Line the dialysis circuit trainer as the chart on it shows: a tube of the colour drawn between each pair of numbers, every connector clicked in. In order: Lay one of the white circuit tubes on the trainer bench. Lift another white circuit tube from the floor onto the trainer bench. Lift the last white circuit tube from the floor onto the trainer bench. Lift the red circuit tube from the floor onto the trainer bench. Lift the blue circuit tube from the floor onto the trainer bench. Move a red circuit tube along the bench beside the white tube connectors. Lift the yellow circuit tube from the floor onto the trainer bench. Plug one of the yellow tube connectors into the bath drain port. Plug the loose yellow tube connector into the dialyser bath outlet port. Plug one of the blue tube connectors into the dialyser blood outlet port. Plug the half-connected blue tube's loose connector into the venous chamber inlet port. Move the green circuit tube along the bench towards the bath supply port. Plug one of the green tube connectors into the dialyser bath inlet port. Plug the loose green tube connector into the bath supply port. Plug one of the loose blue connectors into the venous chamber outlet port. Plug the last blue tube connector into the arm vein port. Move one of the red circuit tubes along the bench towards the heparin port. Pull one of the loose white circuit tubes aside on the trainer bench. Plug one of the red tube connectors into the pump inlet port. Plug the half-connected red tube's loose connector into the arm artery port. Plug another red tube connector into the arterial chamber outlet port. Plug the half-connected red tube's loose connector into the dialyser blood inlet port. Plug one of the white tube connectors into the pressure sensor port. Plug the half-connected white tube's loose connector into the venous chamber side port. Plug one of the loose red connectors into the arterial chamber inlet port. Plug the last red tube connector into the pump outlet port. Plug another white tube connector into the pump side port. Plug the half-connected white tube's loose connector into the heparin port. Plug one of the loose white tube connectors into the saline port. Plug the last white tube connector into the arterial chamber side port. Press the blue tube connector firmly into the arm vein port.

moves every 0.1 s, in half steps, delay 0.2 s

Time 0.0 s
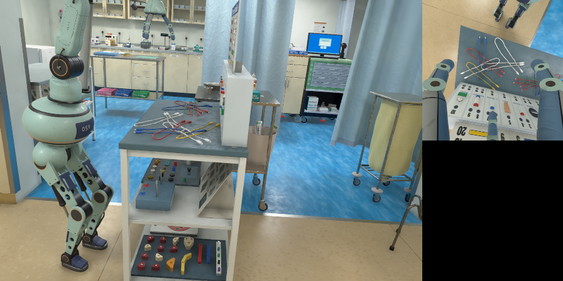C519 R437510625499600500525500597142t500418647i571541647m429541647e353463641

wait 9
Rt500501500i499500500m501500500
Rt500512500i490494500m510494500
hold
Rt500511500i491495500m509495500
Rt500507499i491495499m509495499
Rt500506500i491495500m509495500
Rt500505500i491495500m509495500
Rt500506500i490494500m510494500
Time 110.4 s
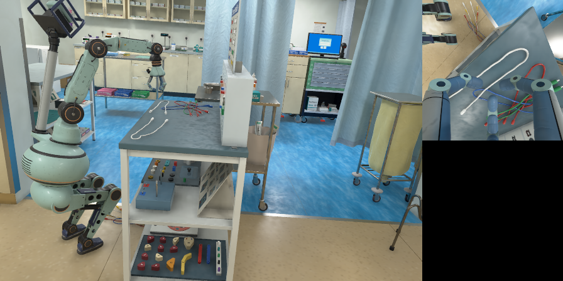C519 R418596751509600499592492539028t500475633i518510632m482510633e340532700

R412584531500456507500t500501499i497499499m503498499
R422600523500458507500t500505497i492495495m508495495
R434610517500462507500t500502499i497499499m503499499
R443622511501466506500t500501501i502501501m498501501
R453630508502468504500
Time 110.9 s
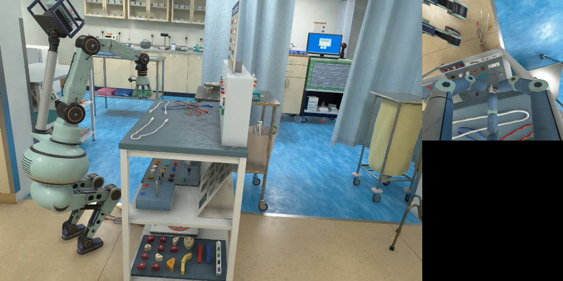C519 R394618759503600501568497573015t500482631i512507630m488507630e335530698

R463630503500472503500
R471634499500476503500
R476638495502480501500
R481642492500482500500
R487642491500482500500
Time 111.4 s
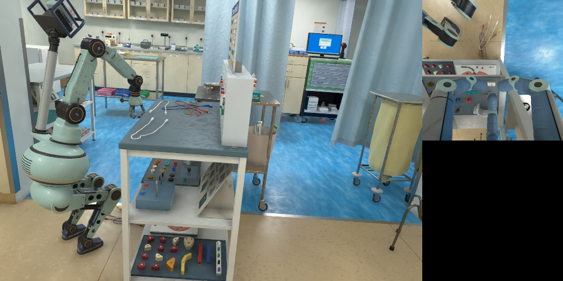C519 R383653760500600501546499589020t500482633i516509632m484509632e343535709

R493638490500486500500
R496640485500488500500
R499640484501488498500
R501640481501490498500
R502640480501492498500
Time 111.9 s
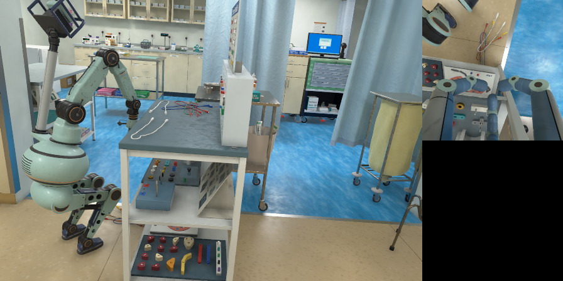C519 R380692757499600500533500594020t500482633i516509632m484509632e358554728

R505638479500494497500
R509638477500494497500
R509640474
R509638470501496498500
R510638468500496497500
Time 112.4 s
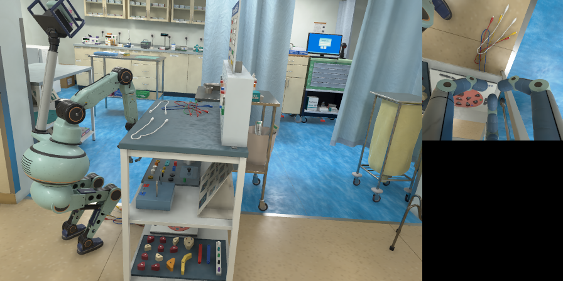C519 R381730751500600500526500596020t500482633i516509632m484509632e372584741

R512638466
R510634465
R508634464500500497500
R508628461
R505620462
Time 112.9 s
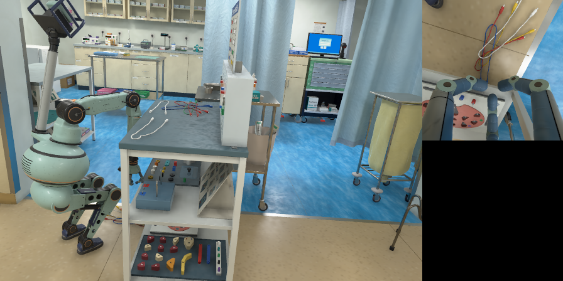C519 R383767742501600499524501597020t500482633i516509632m484509632e381621742

R504612463500502497500
R502600467
R499588470498502499500
R500576473500504500500
R499562477
